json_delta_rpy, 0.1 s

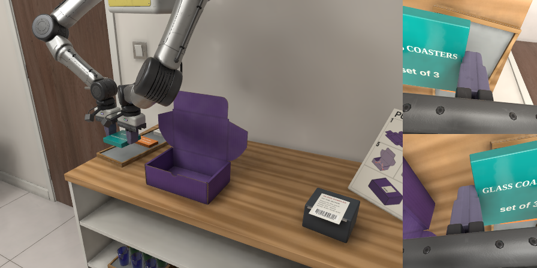R -94 51 123, -1 5 -100, -26 96 5, 0. L -124 165 123, 1 -4 -100, -26 96 -4, 0. Base. Camera -587 -917 581, 60 70 -38, 76 -65 -1

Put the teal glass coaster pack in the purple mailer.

{"right": {"position": {"x": 7.7, "y": -20.5, "z": 0.3}}, "left": {"position": {"x": 7.1, "y": -20.5, "z": 0.2}, "rotation": {"roll": -0.2, "pitch": -0.1, "yaw": 0.1}}}
